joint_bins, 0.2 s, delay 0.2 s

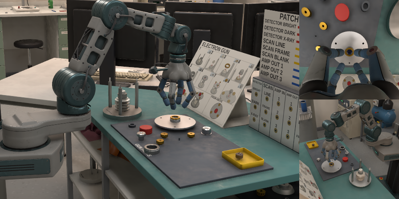R joints -19 -3 23 92 0 66 -39, 595 213 101, 0 0 -100, 47 88 0, 46, tips 0 -33 158, 32 0 157, 0 32 158, -32 0 157. Torso joints 586. Base. Camera 217 -1446 625, 16 94 -29, 99 -16 2

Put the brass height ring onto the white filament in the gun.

126 131 133 136 128 114 127 73 128 128 128 128 128 128 128 128 128 128 128 128 128 128 128 128
